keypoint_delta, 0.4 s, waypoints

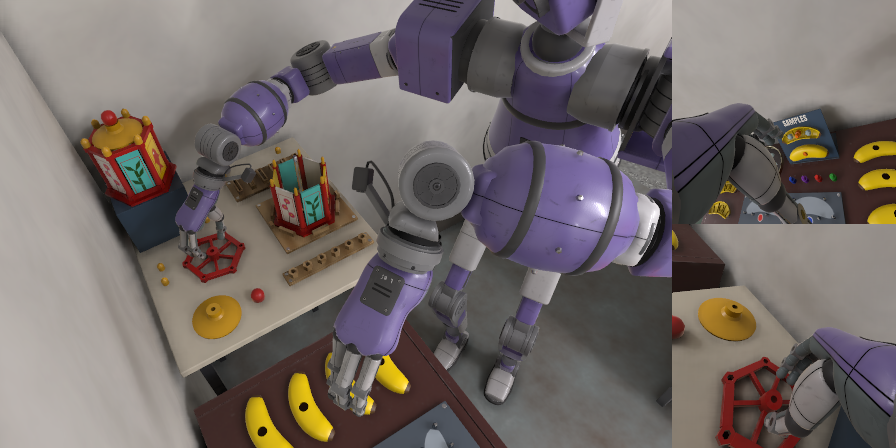R -341 785 661, 0 100 0, -65 0 -76, 43, tips 15 17 124, 24 76 125, 6 76 125, -10 40 66. L -7 516 259, 0 100 0, 58 0 82, 96, tips 15 12 123, 21 -106 124, 4 -106 125, -13 -107 122. Base. Camera 1632, -6 75 66, 100 8 0

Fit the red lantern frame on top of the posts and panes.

R500516500494501492506501508t500505500i500495500m500495500r500500500 L500500500
